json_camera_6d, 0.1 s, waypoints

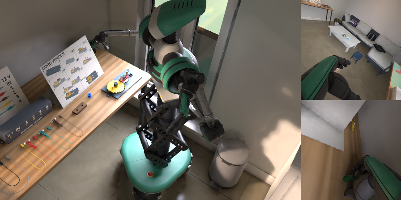R -454 -338 2500, -22 46 86, -89 27 -37, 6, tips 17 30 107, 18 59 109, 7 43 74, -10 40 66, -21 39 60. L 55 78 1384, -85 50 17, -36 -79 50, 96, tips 15 12 123, 21 -106 124, 4 -106 125, -13 -107 122, -28 -104 102. Base. Camera 1613, 8 -69 -72
{"right": {"position": [-0.454, -0.338, 2.500], "rotation": [0.402, 0.847, -0.349, -0.889, 0.270, -0.370], "gripper": 0.006, "thumb": [0.017, 0.030, 0.107], "index": [0.018, 0.059, 0.109], "middle": [0.007, 0.043, 0.074], "ring": [-0.010, 0.040, 0.066], "little": [-0.021, 0.039, 0.060]}, "left": {"position": [0.055, 0.078, 1.384], "rotation": [-0.385, -0.367, -0.846, -0.358, -0.786, 0.504], "gripper": 0.096, "thumb": [0.015, 0.012, 0.123], "index": [0.021, -0.106, 0.124], "middle": [0.004, -0.106, 0.125], "ring": [-0.013, -0.107, 0.122], "little": [-0.028, -0.104, 0.102]}, "base": [0.000, 0.000, 0.000]}

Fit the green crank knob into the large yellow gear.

{"right": {"position": [-0.454, -0.338, 2.500], "rotation": [0.402, 0.846, -0.349, -0.889, 0.271, -0.370], "gripper": 0.000, "thumb": [0.019, 0.040, 0.102], "index": [0.020, 0.050, 0.103], "middle": [0.007, 0.043, 0.070], "ring": [-0.010, 0.040, 0.062], "little": [-0.020, 0.040, 0.056]}, "left": {"position": [0.055, 0.078, 1.384], "rotation": [-0.386, -0.370, -0.845, -0.360, -0.783, 0.507], "gripper": 0.096, "thumb": [0.015, 0.012, 0.123], "index": [0.021, -0.106, 0.124], "middle": [0.004, -0.106, 0.125], "ring": [-0.013, -0.107, 0.122], "little": [-0.028, -0.104, 0.102]}, "base": [0.000, -0.001, 0.000]}
